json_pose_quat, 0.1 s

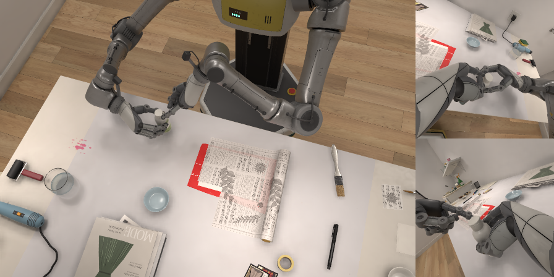R 524 -201 64, -44 77 -47, 86 50 1, 36, tips 14 22 134, 25 73 135, 6 76 135, -11 74 131. L 463 -193 127, -5 -82 -57, -88 -23 41, 0, tips 27 -85 102, 30 -121 131, 6 -43 74, -11 -40 63. Camera 996 205 1142, -38 -19 -90, -32 94 -7
{"right": {"position": [0.524, -0.201, 0.064], "rotation": [0.446, -0.425, -0.743, -0.260], "gripper": 0.036, "thumb": [0.014, 0.022, 0.134], "index": [0.025, 0.073, 0.135], "middle": [0.006, 0.076, 0.135], "ring": [-0.011, 0.074, 0.131]}, "left": {"position": [0.463, -0.193, 0.127], "rotation": [0.411, 0.752, -0.466, 0.220], "gripper": 0.000, "thumb": [0.027, -0.085, 0.102], "index": [0.030, -0.121, 0.131], "middle": [0.006, -0.043, 0.074], "ring": [-0.011, -0.040, 0.063]}}

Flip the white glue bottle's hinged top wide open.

{"right": {"position": [0.524, -0.200, 0.059], "rotation": [0.448, -0.426, -0.743, -0.258], "gripper": 0.021, "thumb": [0.018, 0.059, 0.122], "index": [0.023, 0.056, 0.130], "middle": [0.006, 0.065, 0.131], "ring": [-0.011, 0.068, 0.130]}, "left": {"position": [0.462, -0.198, 0.134], "rotation": [0.413, 0.750, -0.468, 0.218], "index": [0.032, -0.119, 0.129], "middle": [0.006, -0.042, 0.072]}}
